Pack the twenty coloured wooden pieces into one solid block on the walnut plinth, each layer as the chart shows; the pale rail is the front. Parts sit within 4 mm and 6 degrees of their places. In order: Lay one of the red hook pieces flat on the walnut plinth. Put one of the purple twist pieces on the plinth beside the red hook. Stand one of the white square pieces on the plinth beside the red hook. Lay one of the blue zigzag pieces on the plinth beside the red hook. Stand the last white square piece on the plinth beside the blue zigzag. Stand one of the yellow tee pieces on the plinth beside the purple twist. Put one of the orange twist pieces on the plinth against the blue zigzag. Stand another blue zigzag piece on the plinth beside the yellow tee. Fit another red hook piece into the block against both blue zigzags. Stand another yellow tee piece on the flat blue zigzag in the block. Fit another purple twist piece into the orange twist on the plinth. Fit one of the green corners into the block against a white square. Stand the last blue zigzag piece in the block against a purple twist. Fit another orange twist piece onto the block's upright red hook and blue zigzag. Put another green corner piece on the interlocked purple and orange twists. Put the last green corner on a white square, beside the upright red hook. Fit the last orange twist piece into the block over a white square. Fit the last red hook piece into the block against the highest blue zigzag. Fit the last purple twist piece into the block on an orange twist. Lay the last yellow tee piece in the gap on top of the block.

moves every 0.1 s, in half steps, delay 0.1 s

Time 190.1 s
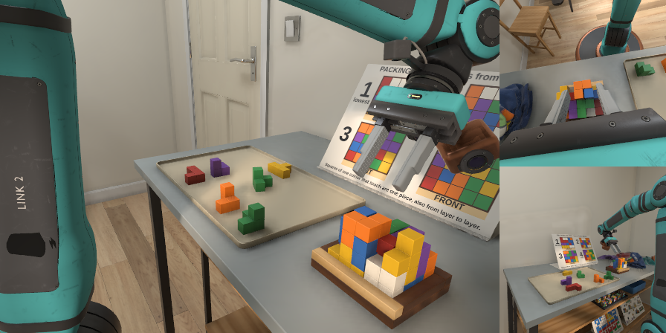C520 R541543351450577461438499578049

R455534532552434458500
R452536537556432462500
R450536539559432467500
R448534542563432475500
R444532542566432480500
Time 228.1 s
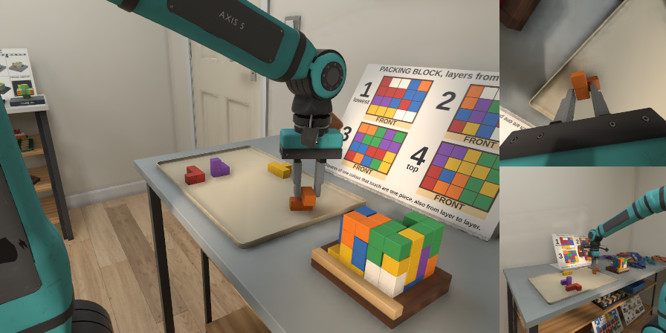C520 R527573401500600500400500497028

hold
R500498498500500500471
hold
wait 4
R500488498500498498500
R501478494500496498500
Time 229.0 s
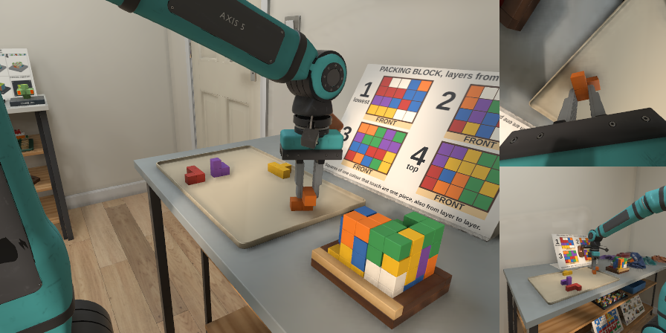C520 R527573401499600500400499497021

R510466476500490498500
R520456452500482500500
R538442418500468500500
R550426392500458500500
R561416372498448500500
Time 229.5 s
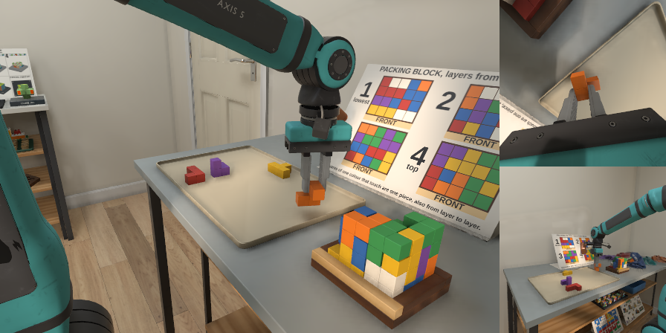C520 R531566394500600501401500487021

R564412365498446500500
R559420376498450500500
R550432394498458500500
R534452425498470498500
R520470454496482499500
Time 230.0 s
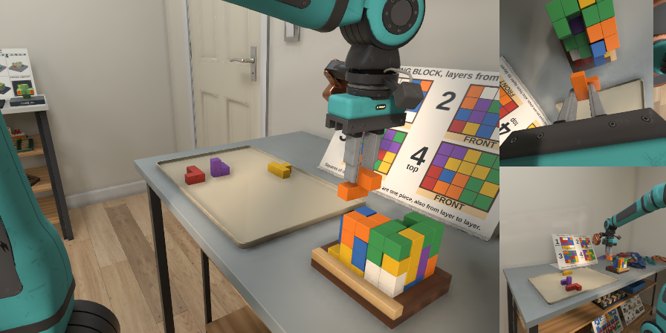C520 R543550369500600501412500453021

hold
R503494491498496500500
hold
hold
hold
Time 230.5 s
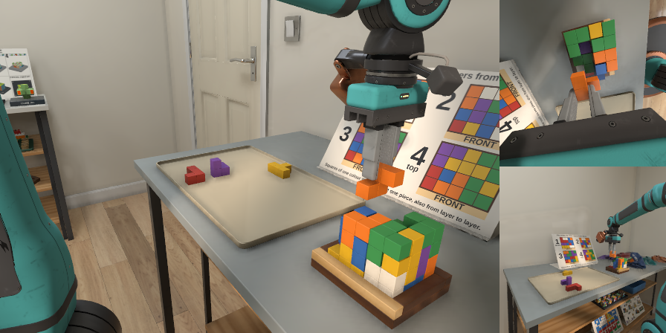C520 R546546363500600500416500446021

hold
hold
R496496501
hold
hold
R498498500
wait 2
R498500500
R498504502
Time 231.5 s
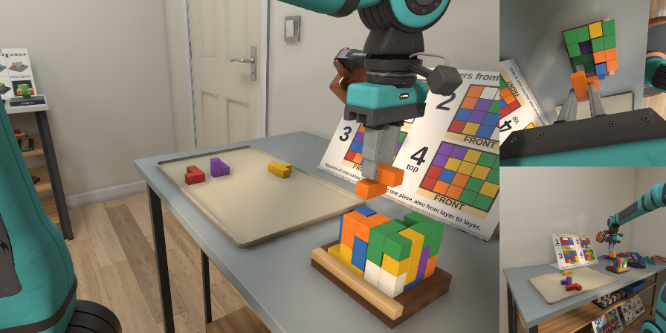C520 R546546363500600500416500446021

R499508504
R499510504
R498512502
R498512500
R498512498
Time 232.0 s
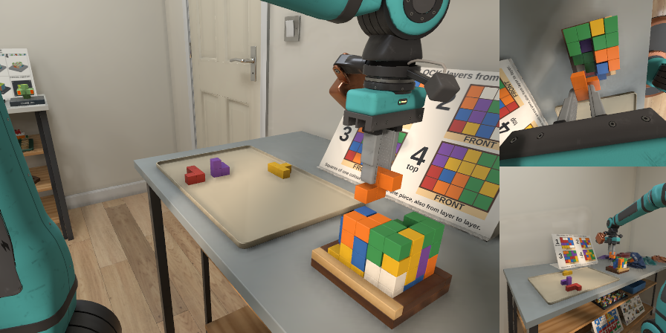C520 R546548364500600500416500446021

R498512498
R498512498
R498512500
R498512500
R498512500
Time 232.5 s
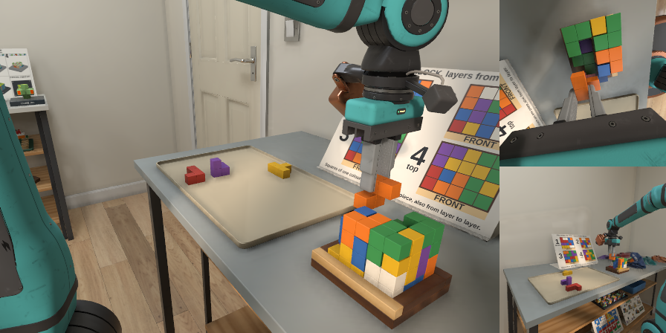C520 R546551364500600500416500446021

R498512498
R498512498
R498512498
R498512500
R498512500
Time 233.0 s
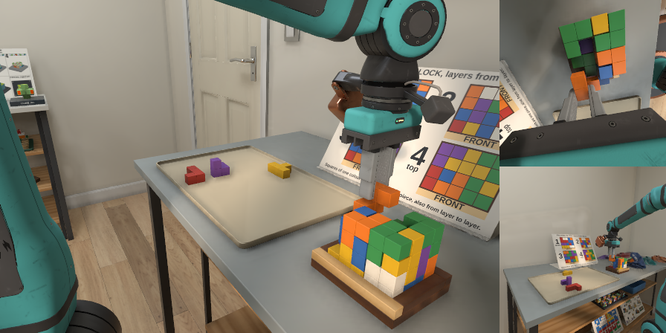C520 R546554363500600500416500446021

R498512500
R498514500
R498514500
R498512500
R498512498
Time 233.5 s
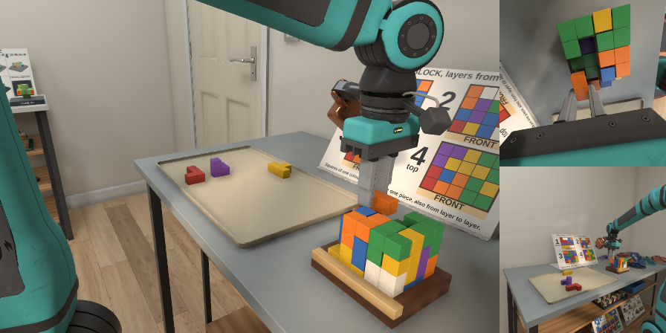C520 R546558364500600500416500446021

R498512498
R498512498
R498512498
R498512498
R498512498
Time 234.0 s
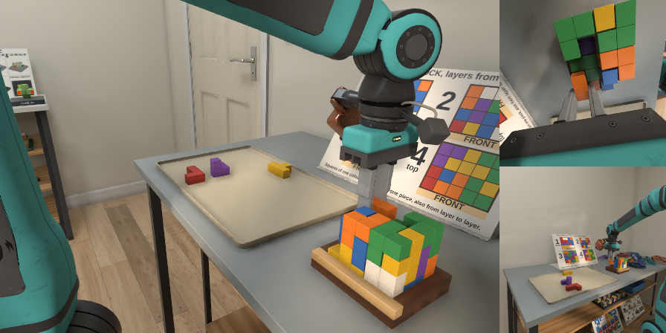C520 R546561363500600500416500446021

R498512498
R497512496
R499512496
R500510498
hold
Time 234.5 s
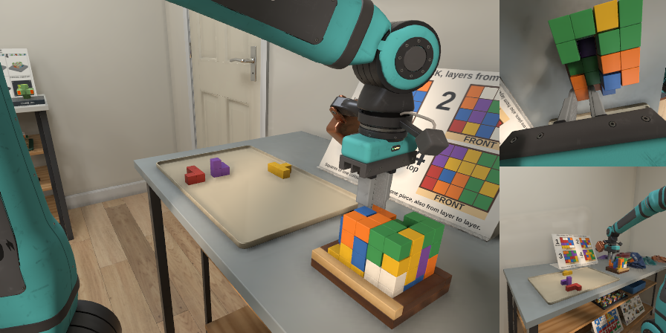C520 R546564363500600500416500446021

R498504500
hold
hold
hold
R498498498500500500510
R498498498500500500506
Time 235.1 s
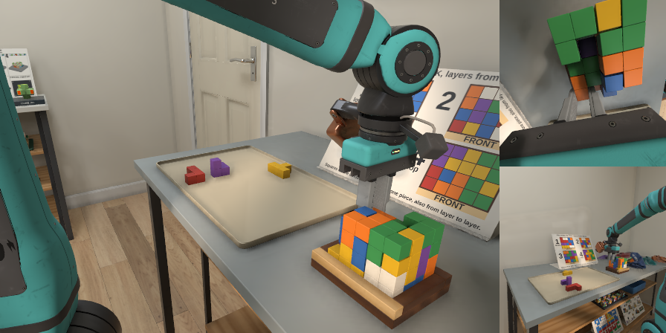C520 R546565363500600500416500446021

hold
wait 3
R498490500
R498480500
R496460501
R493446505502500500500
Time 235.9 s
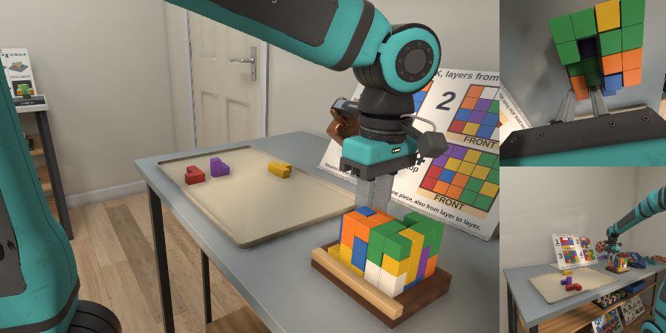C520 R546564363499600500416499446027

R475448519507500503500
R454464537511500506500
R418490563521500513500
R389508587527500518500
R366522607534500522500
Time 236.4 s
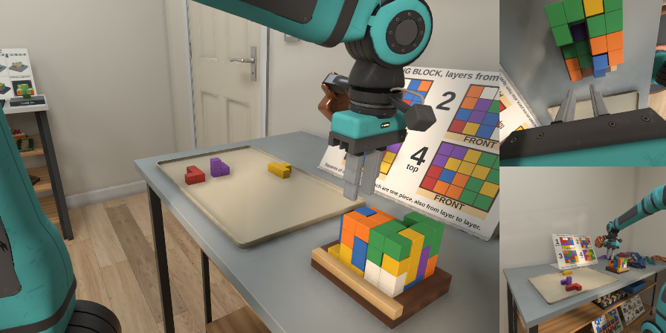C520 R540556368497600505416500446027

R358524614537502524500
R354526617539500526500
R352524617539500526500
R352524617539500526500
R352524617539500526500
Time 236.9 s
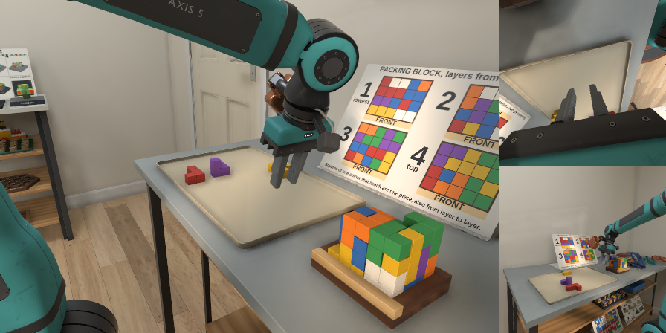C520 R511561392481594529416500446027

R354522617539502526500
R358522614539502524500
R370518602534502522500
R389514585530500519500
R423508558523500514500
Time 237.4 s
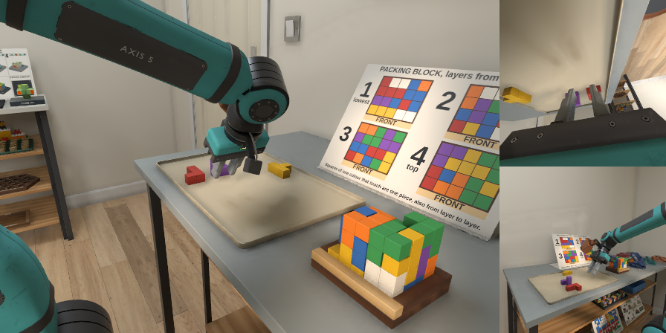C520 R482566416467579552415500447027

R455504534
R478502516
hold
hold
hold
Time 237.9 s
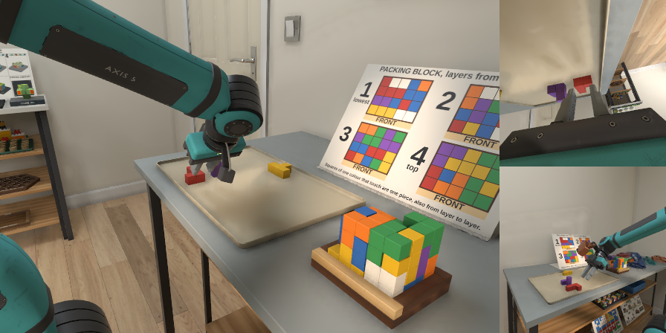C520 R471568424462571559415500447027

R500498498
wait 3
R500500498
hold
hold
R500498498
hold
hold
R500498500500500500524
R498502502
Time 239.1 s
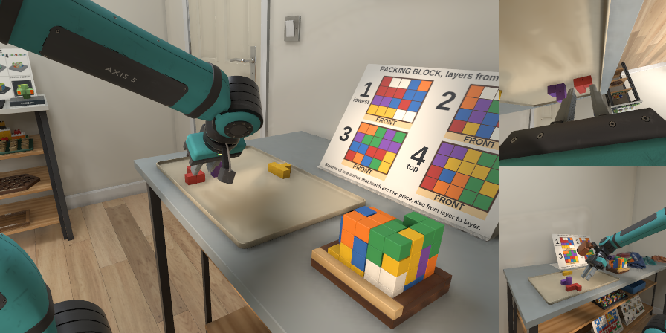C520 R471568424462571559415500447027

R494510509
R485522519
R479536530
R474544535
R477538530
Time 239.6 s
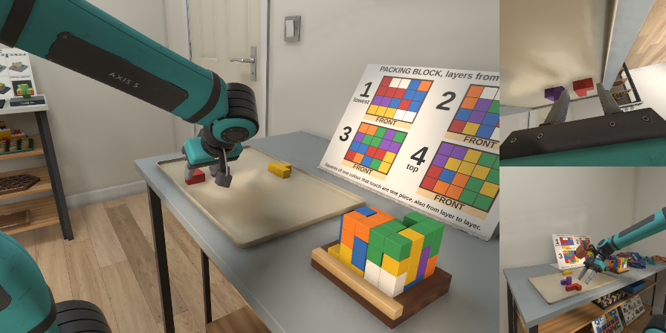C520 R469572428462571559415500447051

R483524521
R492510510502500500500
hold
hold
hold
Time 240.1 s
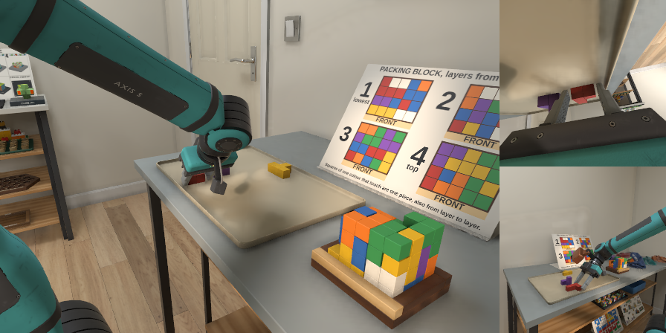C520 R467577432462571560416500446051

R500498498500500500460
R500498498500500500460
R500498498500500500460
R498498498500500500490
R498498498500500500490
R498498498500500500490
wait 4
R500488500
R502474498500502500500
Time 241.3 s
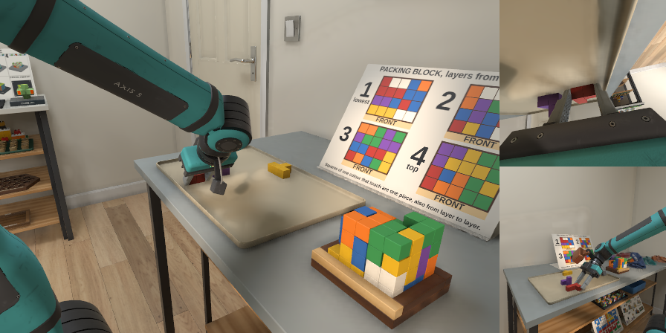C520 R467577431462571560415500447042

R505444493497506505500
R511422484494512511500
R527416467486526523500
R544428450480540534500
R557446433471554546500
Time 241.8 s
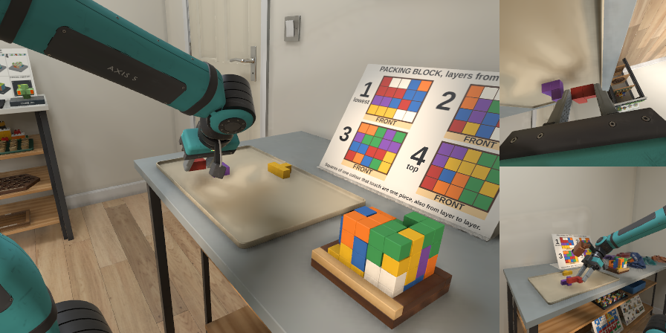C520 R469566429462571560412493452042

R566456423467562553500
R569460419463566555500
R571462418461568556500
R573462418461568556500
R573464418461568558500
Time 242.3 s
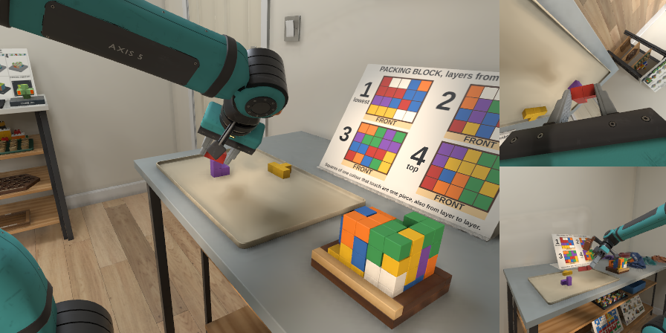C520 R482556414462570560411454498042

R573464418463568557500
R571464418463566557500
R571462416463566557500
R571462416461566558500
R573462416462568560500
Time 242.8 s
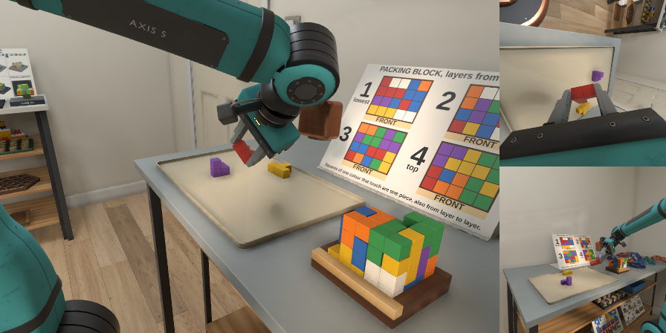C520 R496549399463570560444431546042

R571462418461568558500
R571462418464566559500
R571462418463566557500
R573464416464566559500
R573462416464566559500
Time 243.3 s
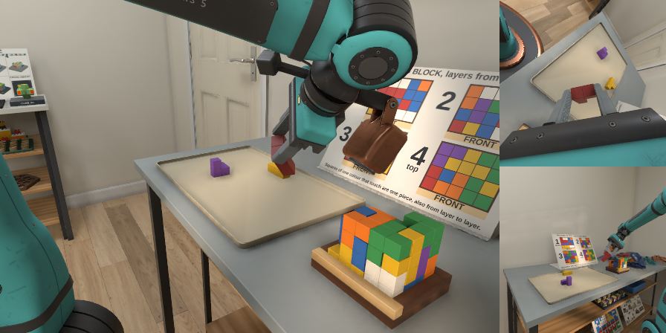C520 R512540380462570560511439578042

R571462418464566559500
R571462418464566559500
R566466423465562557500
R561474430469558552500
R547496445477544541500
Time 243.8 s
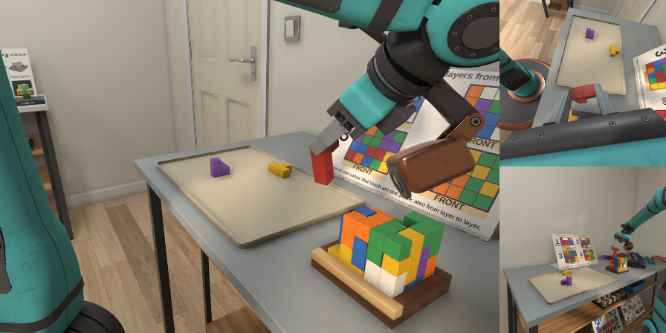C520 R527532363462570561568476570042

R532520462485532529500
R517532479491516516500
R506532491495508507500
hold
R498508500
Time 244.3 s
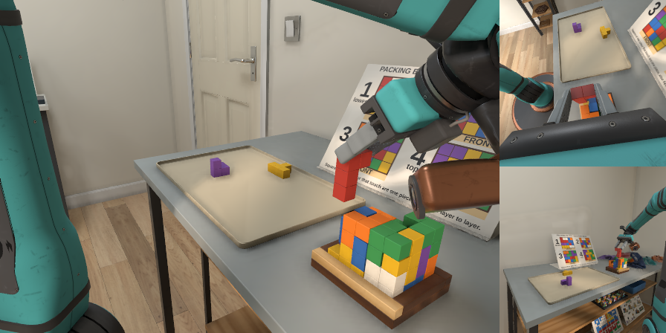C520 R534535355461569561584500554042

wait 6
R496498501
hold
hold
R496500501
R494504501
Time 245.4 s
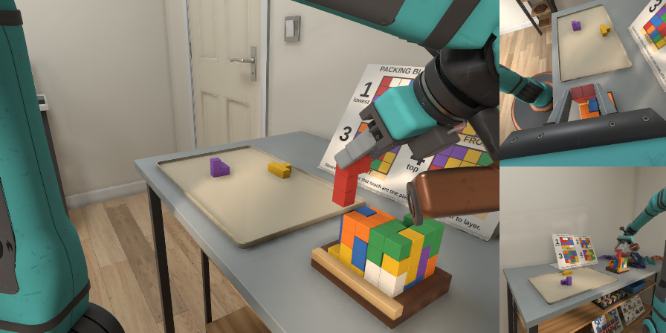C520 R534537355461569561584500554042

R494508501
R494510501
R496512501
R496512501
R498512500
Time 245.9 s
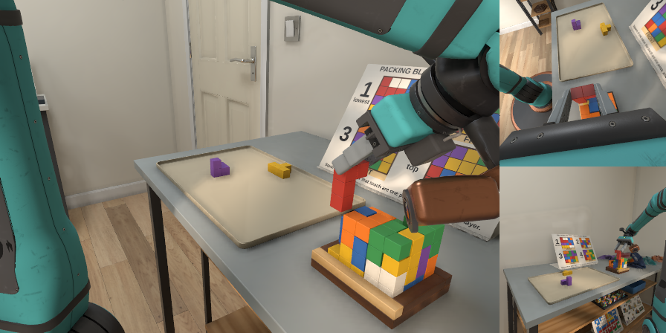C520 R534539355461569561584500554042

R498512500
R498512498
R498512498
R496512499
R496512501
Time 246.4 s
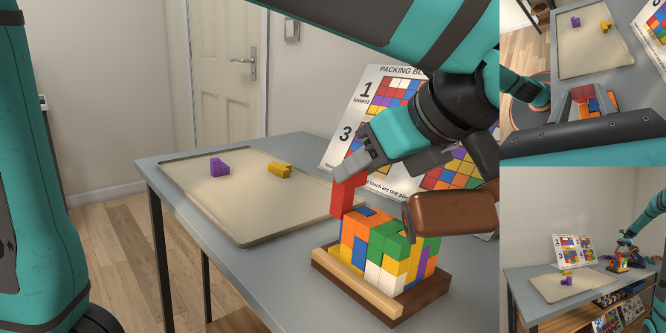C520 R534542355461569561584500554042

R496512501
R498512500
R498512500
R498512500
R498512500
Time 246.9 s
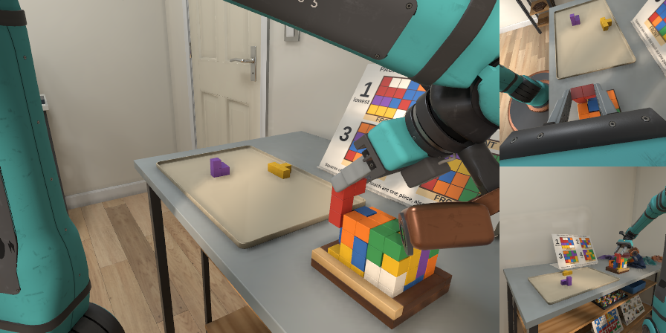C520 R534545355461569561584500554042

R498512498
R498514498
R498514498
R498512500
R498512500
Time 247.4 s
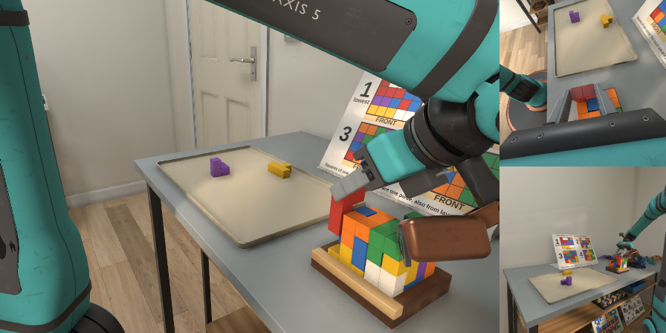C520 R534549355461569561584500554042

R496512501
R496512501
R498512500
R500512500
R500512500
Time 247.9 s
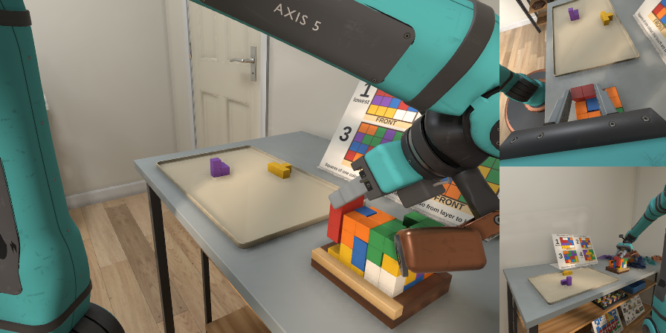C520 R534552355461569561584500554042

R500510500
R500508500
hold
R498502498
hold
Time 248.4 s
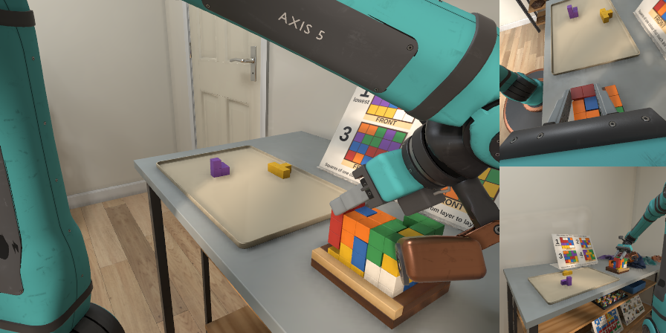C520 R534554355461569561584500554042

hold
hold
R498498500500500500510
R498498500500500500507
hold
hold
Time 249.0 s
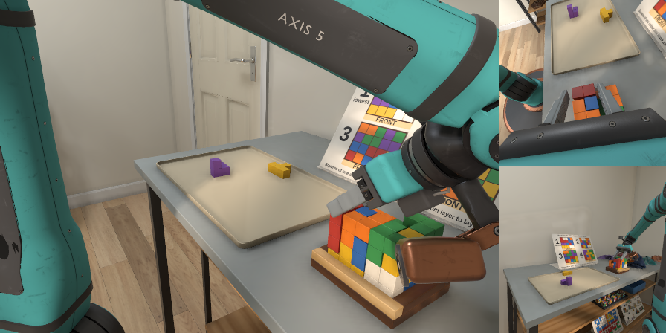C520 R534554355461569561584500554052

hold
hold
hold
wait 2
R499492496
R504484489
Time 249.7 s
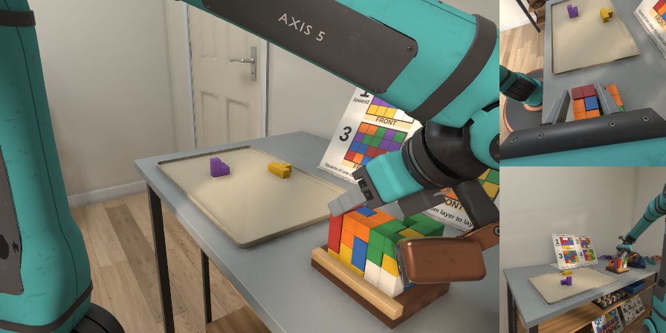C520 R534554355461569561584500554049

R512470478
R517462469498496500500
R508464478495486497500
R491476497490472492500
R470494526483452483500
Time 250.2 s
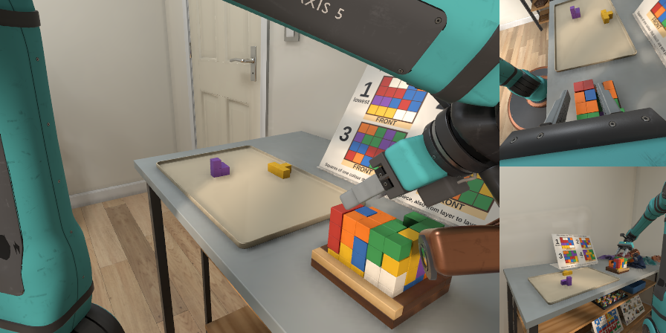C520 R537548351459570559582500557049

R453506547478436478500
R446514560474422470500
R443518567478416465500
R445518569481414461500
R446516573487416460500
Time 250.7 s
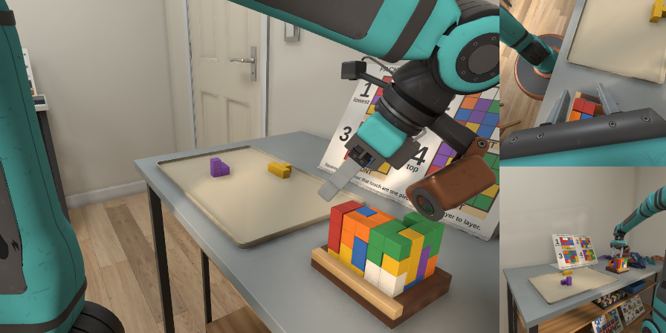C520 R527551362453585523545500590049

R450514574491416459500
R450514576497416458500
R453514577503414457500
R451514582509414458500
R452514586515416459500
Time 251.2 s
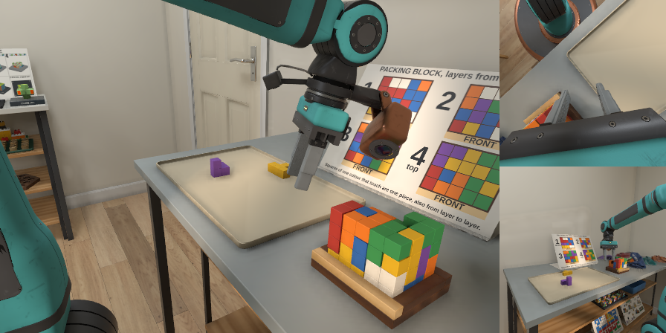C520 R517554377476597495483501599049

R451514588519416460500
R451512590526416463500
R449512592531414466500
R450512594536414471500
R446512595538416475500
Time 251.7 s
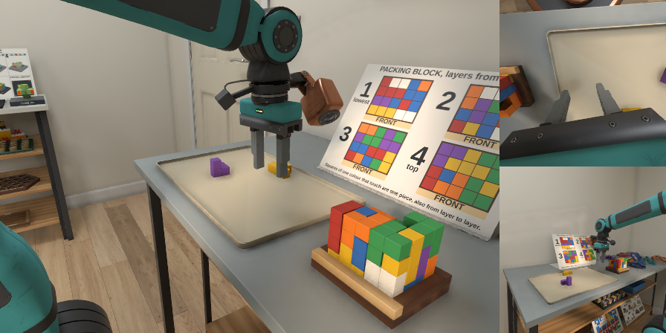C520 R507557396505600504428501569049

R444508595541416481500
R440508596542416484500
R438508596545416490500
R436508597546416496500
R433508595547416502500
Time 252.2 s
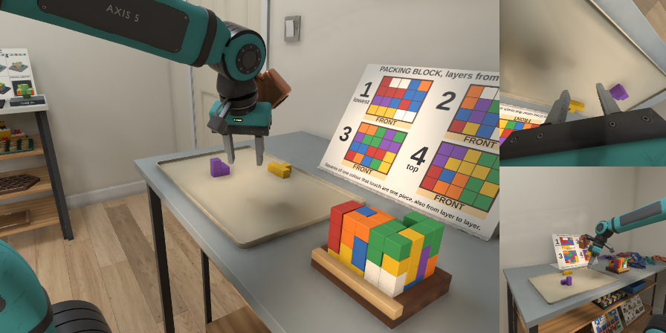C520 R495560417505593535401500514049

R433506593546416506500
R439504582540424509500
R447502568535436512500
R463500545524456510500
R478498526516474509500
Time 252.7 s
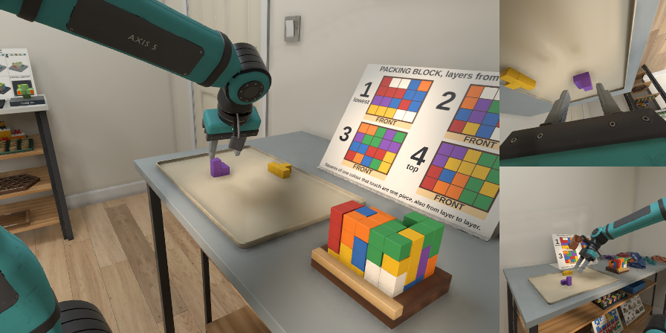C520 R482562434476580555409501459049

R490496512
R497498505503496504500
hold
hold
R500498498
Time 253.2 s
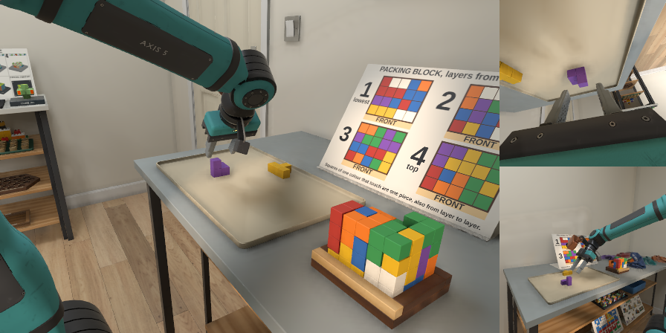C520 R481562437469577556412500452049

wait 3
R500498498
hold
hold
R500498498500500500479
R498502500
R494512509
R489524518
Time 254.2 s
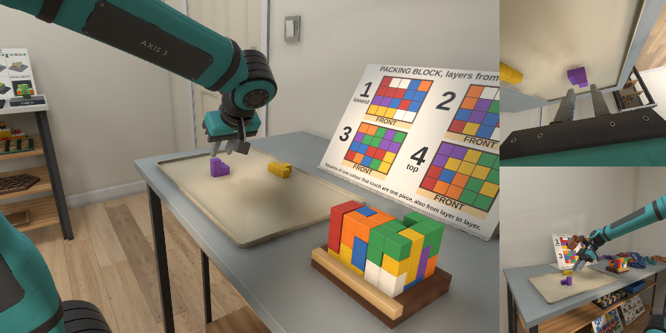C520 R481562436469577556412500452028

R483538529
R479546532
R481540530
R485528521
hold
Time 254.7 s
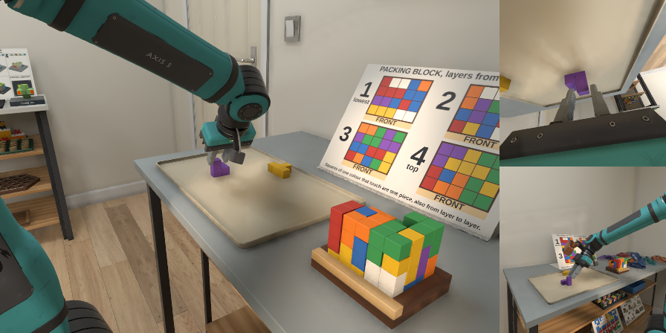C520 R478569442469577556412500452028

hold
hold
hold
R500498498500500500471
hold
